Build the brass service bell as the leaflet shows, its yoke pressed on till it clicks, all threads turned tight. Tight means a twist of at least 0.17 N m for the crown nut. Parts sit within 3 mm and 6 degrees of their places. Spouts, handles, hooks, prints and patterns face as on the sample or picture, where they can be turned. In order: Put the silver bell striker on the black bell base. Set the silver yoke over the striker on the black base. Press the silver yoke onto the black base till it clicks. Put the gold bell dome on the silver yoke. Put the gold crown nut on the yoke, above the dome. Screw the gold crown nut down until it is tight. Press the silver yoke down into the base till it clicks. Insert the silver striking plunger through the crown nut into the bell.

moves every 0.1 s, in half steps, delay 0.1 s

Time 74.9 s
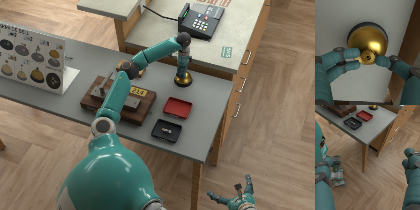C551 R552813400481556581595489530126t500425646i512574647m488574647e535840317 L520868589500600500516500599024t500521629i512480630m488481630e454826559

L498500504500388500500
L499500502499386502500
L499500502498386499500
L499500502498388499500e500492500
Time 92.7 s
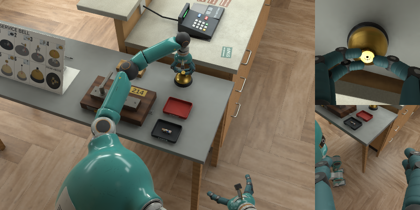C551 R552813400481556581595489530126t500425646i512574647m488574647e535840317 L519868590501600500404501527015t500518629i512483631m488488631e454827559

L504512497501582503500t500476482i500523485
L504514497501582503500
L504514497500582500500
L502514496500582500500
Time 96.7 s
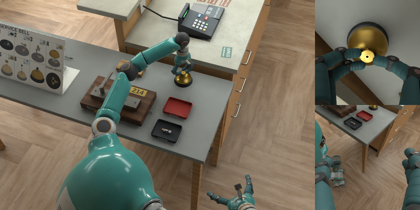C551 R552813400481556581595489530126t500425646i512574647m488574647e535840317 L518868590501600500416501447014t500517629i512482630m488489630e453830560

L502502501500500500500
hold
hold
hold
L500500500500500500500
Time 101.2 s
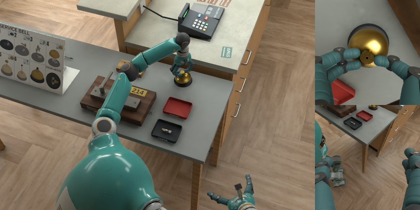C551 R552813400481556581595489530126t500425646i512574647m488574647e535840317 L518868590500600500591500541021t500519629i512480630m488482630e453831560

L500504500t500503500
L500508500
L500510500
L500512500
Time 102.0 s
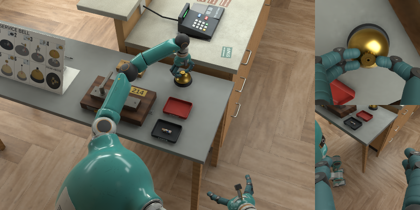C551 R552813400481556581595489530126t500425646i512574647m488574647e535840317 L518869590501600500591499541024t500522627i512480630m488480630e452831560

L499528502t500497501i500502500m500502500
L499532502t500493499i500505498m500505498
L501534503t500490497i500508497m500509497
L499536502t500488496i500509497m500510497
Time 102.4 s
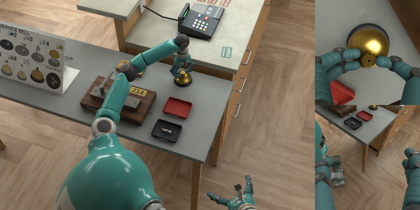C551 R552813400481556581595489530126t500425646i512574647m488574647e535840317 L518870590501600500591499541022t500521626i512482627m488482628e452832561

L499540502t500487496i500509498
L497540501t500488497i500507500
Lt500489498m500505500
Li500506500
Lt500490499m500504501
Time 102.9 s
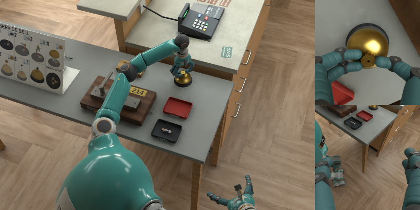C551 R552813399481555581595489530126t500425646i512574647m488574647e535840317 L518870590502600500591498541019t500520626i512483626m488484626e452832561

Lt500491499i500505501
L497536501t500492499m500503501
L497526501i500504501
L497510501
L497492501t500493499m500502501
L497484501t500495500i500503501m500500501
Lt500496500m500502500
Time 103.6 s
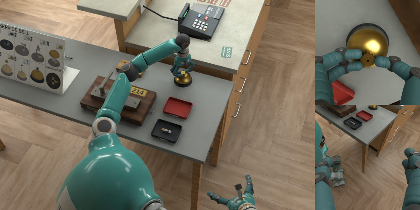C551 R553814400481556581595489530126t500425646i512574647m488574647e535840317 L518869590500600500591500541017t500518627i512483629m488484629e453831560

L500498500t500498501i500502500m500501500
Lt500501502i500500501m500499501
hold
hold
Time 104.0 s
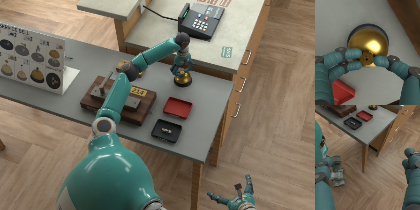C551 R552813400481556581595489530126t500425646i512574647m488574647e535840317 L518868590500600500591500541019t500519629i512483630m488483630e453831560

L500498496
L501498494t500500499e494494499
L500500496
hold
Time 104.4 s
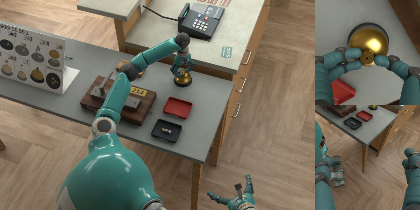C551 R552813400481556581595489530126t500425646i512574647m488574647e535840317 L518868589500600500591500541020t500519630i512482631m488483630e453830560

hold
hold
L501502498
L502502496
hold
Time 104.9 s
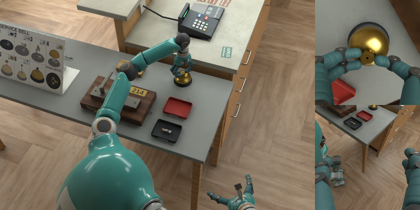C551 R552813400481556581595489530126t500425646i512574647m488574647e535840317 L518868589500600500591500541020t500520629i512482631m488483630e453830560

hold
hold
Lt500497499i500502499m500502500
Lt500492497i500506497m500505498
Lt500488494i500509495m500508496
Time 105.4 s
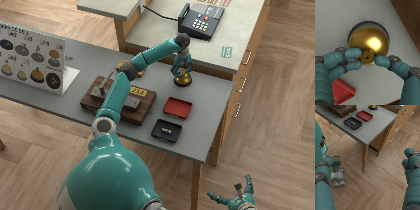C551 R552813400481556581595489530126t500425646i512574647m488574647e535840317 L518868589500600500591500541019t500519629i512483630m488484630e453830560

Lt500488494i500510495m500508496
Lt500486492i500513494m500508496
Lt500484490i500515492m500510495
Lt500482488i500517490m500512493
Lt500479486i500519489m500514492
Lt500477483i500521487m500516490
L498504499500518500500t500476482i500522486m500517489
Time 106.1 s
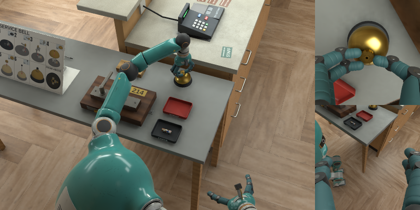C551 R552813400481556581595489530126t500425646i512574647m488574647e535840317 L519868589500600500591500541016t500517629i512482630m488487629e453830560

L496510498500550500500t500474480i500525485m500519488
L496516498500572500500t500475481m500518489
L496518500500580500500
L495518502499570502500t500475481i500527484m500506498
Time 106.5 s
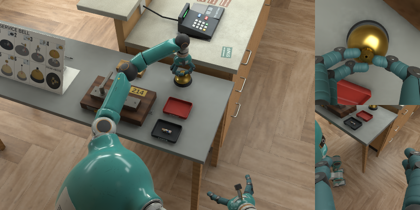C551 R552813400481556581595489530126t500425646i512574647m488574647e535840317 L518868588501600500600499497007t500515628i512479631m488502620e452830560

L495516502499550502500t500478484m500501502
L496516500499536502500
L500500500500486500500
hold
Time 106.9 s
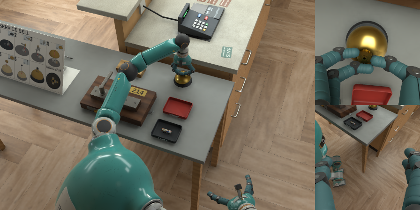C551 R552814400481556581595489530126t500425646i512574647m488574647e535840317 L518868588501600500598499479006t500513628i512479632m488502622e452830560

Lt500475482i500533480m500505498
hold
L497504501i500535478
L500500500
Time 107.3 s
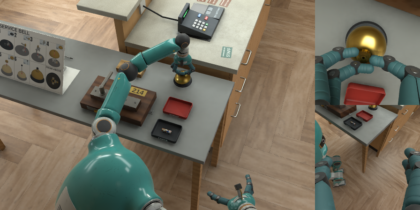C551 R552813400481556581595489530126t500425646i512574647m488574647e535840317 L519868588501600500599499484004t500512629i512478633m488504622e452830560

hold
hold
hold
Li500536476m500504498
L500500500500500500500
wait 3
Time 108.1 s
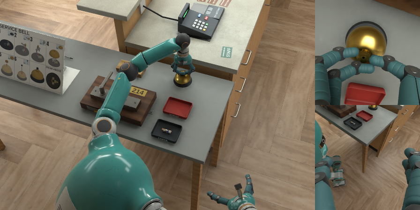C551 R552813400481556581595489530126t500425646i512574647m488574647e535840317 L519868588501600500599499483003t500512630i512478634m488504622e453830560

Lt500483488i500526486m500503498
Lt500496498i500507498m500501500
Lt500501500i500499500m500499500
Lt500502499i500497500m500497500
Lt500503499i500496500m500496500
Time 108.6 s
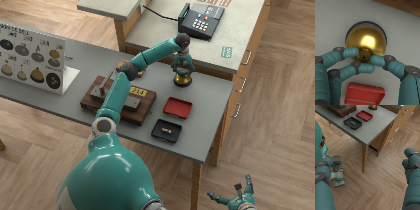C551 R552813400481556581595489530126t500425646i512574647m488574647e535840317 L519868588501600500599499483007t500514630i512477634m488503622e453830560

Lt500505499i500495499m500492502
Lt500512501i500493498m500481506
Lt500508499i500498497m500481506
Lt500504500i500502498m500484505
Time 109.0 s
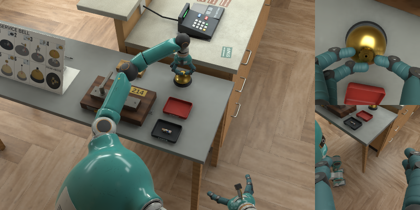C551 R552813400481556581595489530126t500425646i512574647m488574647e535840317 L519868588501600500599499483027t500523630i512471632m488488627e453830560

Li500506499m500490503
Lm500495502
hold
hold
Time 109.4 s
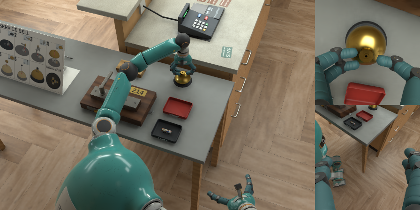C551 R552813400481556581595489530126t500425646i512574647m488574647e535840317 L519868588501600500599499484029t500524630i512477631m488479630e453830560

L495502502
L490504502500498500500
L490502502
L493500501
hold
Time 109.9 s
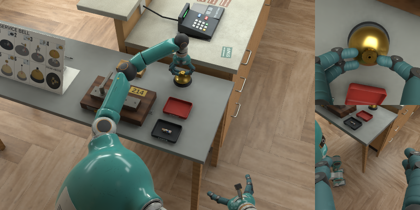C551 R552813400481556581595489530126t500425646i512574647m488574647e535840317 L517868589501600500599499484029t500524630i512477631m488479630e450830561

hold
L501502498t500499499
L499504497
hold
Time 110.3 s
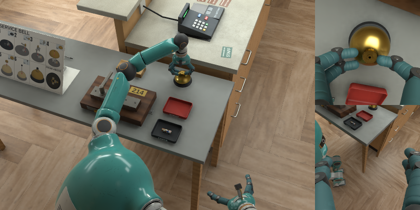C551 R552813400481556581595489530126t500425646i512574647m488574647e535840317 L517868589501600500599499484028t500523630i512477631m488479630e450831561

L500500500
hold
hold
L502498501
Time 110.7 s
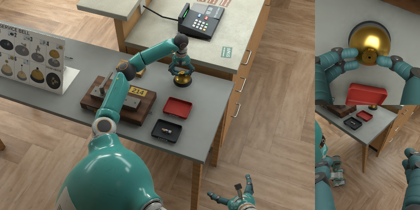C551 R552813400481556581595489530126t500425646i512574647m488574647e535840317 L517869589501600500599499484028t500523629i512477631m488479630e450831561

L506498501
hold
L502498501
hold
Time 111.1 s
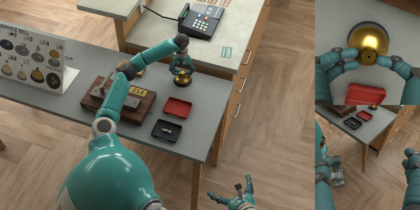C551 R552813400481556581595489530126t500425646i512574647m488574647e535840317 L517868589501600500599499484028t500523629i512477631m488479630e451830561

L500500500
Lt500496500i500505499m500504500
Lm500505500
L502500501t500496500i500505499m500505500
Lt500502500i500505500m500505500
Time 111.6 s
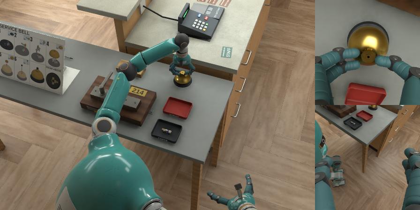C551 R552813400481556581595489530126t500425646i512574647m488574647e535840317 L518868589501600500599499484020t500519629i512481630m488483630e452830561

Li500502500m500505500
Li500499500m500505500
Lm500505500
Lm500505500
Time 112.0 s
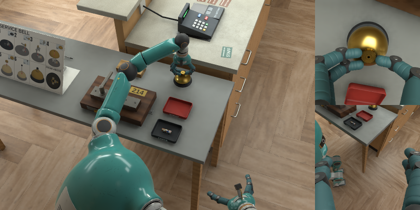C551 R552813400481556581595489530126t500425646i512574647m488574647e535840317 L518868589501600500599499484020t500522629i512483630m488488630e452830561

Lm500505500
Lm500505500
Lt500498500m500502500
Lt500490496i500506497m500505496
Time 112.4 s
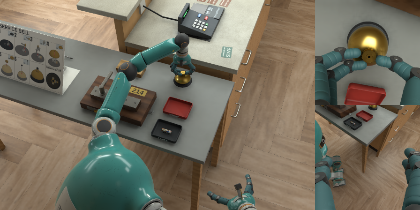C551 R552813400481556581595489530126t500425646i512574647m488574647e535840317 L518868589501600500599499484018t500522629i512482630m488493631e452830561

Lt500489496i500507497m500506496
Lt500498499i500502499m500502499
L500502500t500505501i500498501m500497503
Lt500507501i500497501m500494503
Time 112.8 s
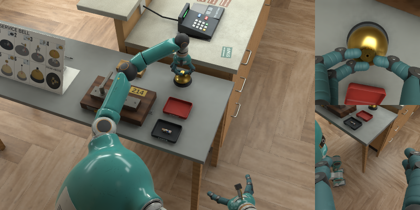C551 R552813400481556581595489530126t500425646i512574647m488574647e535840317 L518868589501600500599499484012t500518628i512482630m488496628e452830561

Lt500507501i500495501m500493502
Lt500506500i500495500m500494501
Lt500502500i500498500m500496500
Lt500499500i500501500
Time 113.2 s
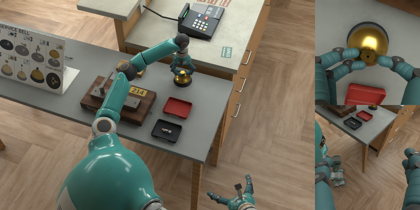C551 R552813400481556581595489530126t500425646i512574647m488574647e535840317 L518868589501600500599499484026t500526629i512478631m488489631e452830561

Lt500497500i500501500m500493500
Lm500491500
Lt500498500m500492500
hold
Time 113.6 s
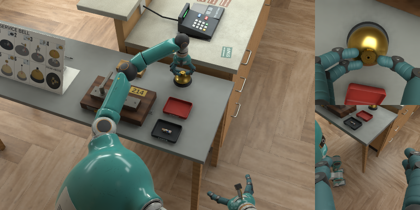C551 R552813400481556581595489530126t500425646i512574647m488574647e535840317 L518868589501600500599499484027t500524629i512478631m488482631e452830561

hold
L502500501
L504500502
L503500504
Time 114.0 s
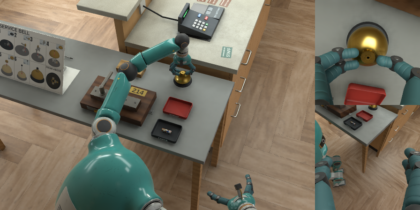C551 R552813400481556581595489530126t500425646i512574647m488574647e535840317 L518868589501600500599499484028t500523629i512478631m488479631e452830560

L502500505
hold
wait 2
Lt500494501i500505500m500505500
hold
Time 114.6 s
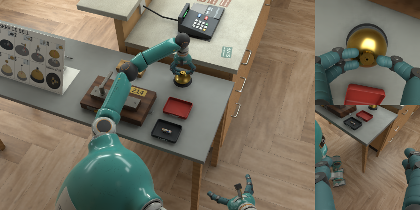C551 R552813400481556581595489530126t500425646i512574647m488574647e535840317 L518868590501600500599499484027t500523629i512478631m488479631e453830560

Lt500495500i500505500m500505500
Lt500497500i500505500m500506500
Lt500499498i500503498m500503498
Lt500488492i500511494m500511494
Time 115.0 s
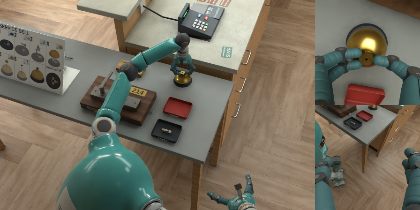C551 R552813400481556581595489530126t500425646i512574647m488574647e535840317 L518868590501600500599499484018t500518630i512483631m488484631e453830560

Lt500479484i500518489m500518488
Lt500476482i500521487m500520487
Lt500475482i500523486m500522486
hold
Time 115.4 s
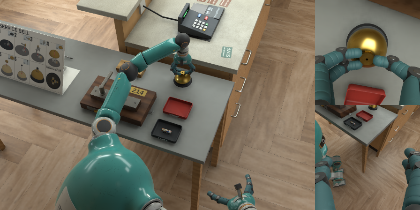C551 R552813400481556581595489530126t500425646i512574647m488574647e535840317 L518868590501600500599499484016t500517629i512483631m488484631e453830560

hold
Lm500523485
hold
L502502501
L502508501500504500500
L500514500500506500500
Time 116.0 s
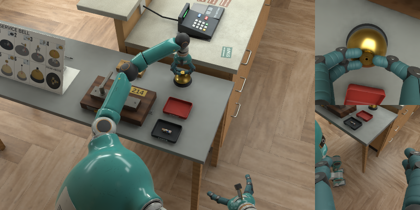C551 R552813400481556581595489530126t500425646i512574647m488574647e535840317 L518868590501600500599499483016t500517629i512483631m488484631e453830560

L500518500500508500500
L502520501498512499500
L502520501499518502500
L502518501499522502500
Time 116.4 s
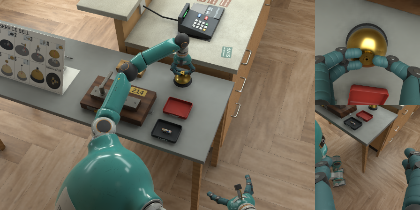C551 R552813400481556581595489530126t500425646i512574647m488574647e535840317 L518868589501600500597499475016t500517629i512483631m488484631e452831560

L502518501500526500500
L502516501500524500500
L502516501500518500500
L504516502498512499500
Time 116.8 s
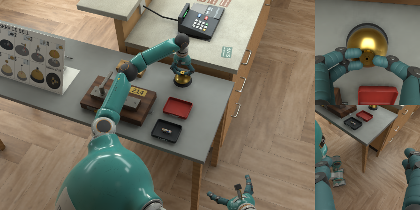C551 R552813400481556581595489530126t500425646i512574647m488574647e535840317 L518869589501600501592499460016t500517629i512483631m488485630e452831560

L503516504498510499500
L502502501500498500500i500524485m500521487
hold
hold
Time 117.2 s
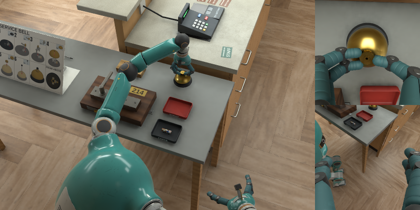C551 R552813400481556581595489530126t500425646i512574647m488574647e535840317 L518869589501600501592500460016t500517629i512483631m488486630e452830560

hold
hold
L501504503500502500500t500484490i500516491m500513493
L502502501500504500500t500497499i500503499m500503499
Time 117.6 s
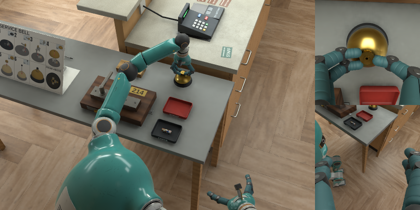C551 R552813400481556581595489530126t500425646i512574647m488574647e535840317 L518869589501600501591500459016t500517629i512483631m488486630e452830560

L502504501500502500500t500501500i500499500m500499500
L500504500500498500500t500503500i500497500m500497500
L499504502t500504500i500496500m500496500
L499502502t500506499i500493500m500493500
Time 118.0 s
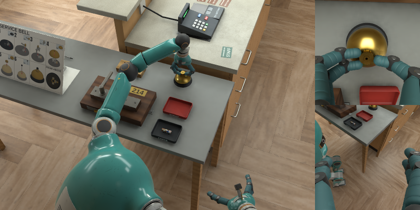C551 R552813400481556581595489530126t500425646i512574647m488574647e535840317 L518869589501600501592500460021t500520629i512481630m488484630e452831560

L499500502t500513501i500484500m500483500
L500496500t500515506i500479511m500476510
L500488500t500519514i500480515m500475516
L500482500t500524514i500480512m500477513
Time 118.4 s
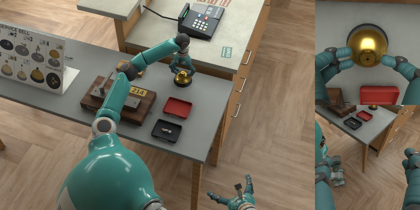C551 R552813400481556581595489530126t500425646i512574647m488574647e535840317 L518868590501600501592500460060t500537636i512459641m488459640e453830560

L497476501i500487506m500487506
L497470501501500503500
L492472503503500508500
L487476505506500512500e509472491
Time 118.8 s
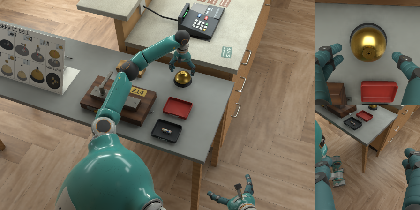C551 R552813400481556581595489530126t500425646i512574647m488574647e535840317 L517862590498600501591502460091t500555646i512446647m488447646e455827559

L483478507505500513500e511470490
L480480508505500513500e509476491
L482486509505500513500e511484492
L482490509504500511500e501488494
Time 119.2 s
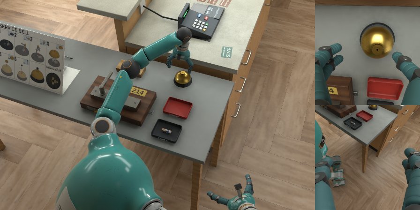C551 R552813400481556581595489530126t500425646i512574647m488574647e535840317 L513858592488599505591513460091t500555645i512446647m488446646e456822557

L480494508503500508500e496490498
L480498508e486494502
L483502507502500501500e484494506
L483506507e481494507
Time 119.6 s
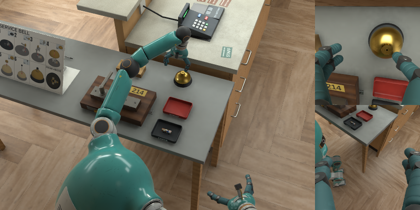C551 R552813400481556581595489530126t500425646i512574647m488574647e535840317 L509857594485599507590517460092t500555645i512446647m488447646e454820557

L486506507
L486504507
L489504504
L494502504
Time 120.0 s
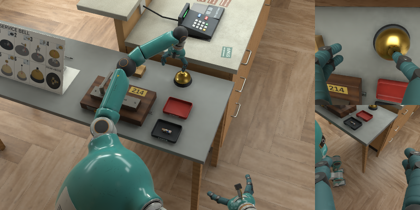C551 R552813400481556581595489530126t500425646i512574647m488574647e535840317 L506858595485599507590517460092t500555645i512446647m488447646e451820558

hold
hold
hold
L500502500499500502500
L499508497
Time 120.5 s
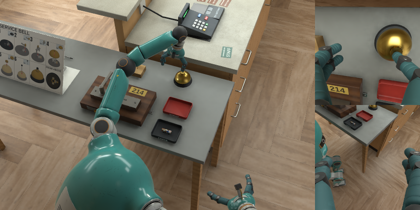C551 R552813400481556581595489530126t500425646i512574647m488574647e535840317 L506858595484599507590517460092t500555645i512446647m488447646e451820558

L499510497
L498510499
L500510500
L499514502
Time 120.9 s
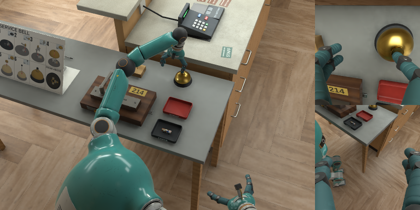C551 R552813400481556581595489530126t500425646i512574647m488574647e535840317 L506860595485599507590517460092t500555645i512446647m488447646e450821559

L499516502
L497520501
L497524501t500499501
L496528503
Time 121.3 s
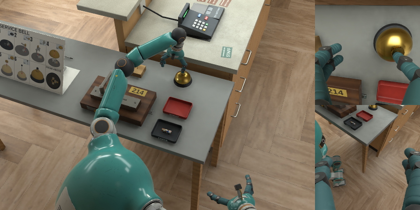C551 R552813400481556581595489530126t500425646i512574647m488574647e535840317 L506861594487599506591514460093t500556645i512446647m488447646e449821559

L496530505
L496534505502498510500t500497501
L496538505t500496501
L493540505t500494502
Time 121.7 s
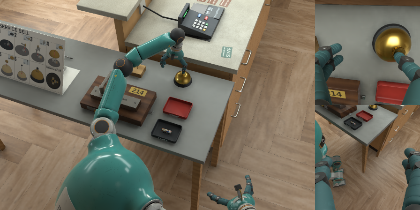C551 R552813399481555581595489530126t500425646i512574647m488574647e535840317 L506861594490599506591512461095t500558644i512446647m488447646e447822560

L493544505
L493548505t500492503
L493548505t500491503
L502504505499500502500t500490503
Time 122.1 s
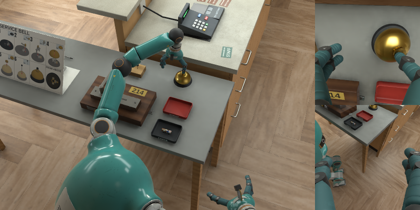C551 R552813399481555581595489530126t500425646i512574647m488574647e535840317 L506862594493600504592508461094t500558645i512446647m488447646e446822560

Lt500489503
hold
Lt500499500
Lt500500499
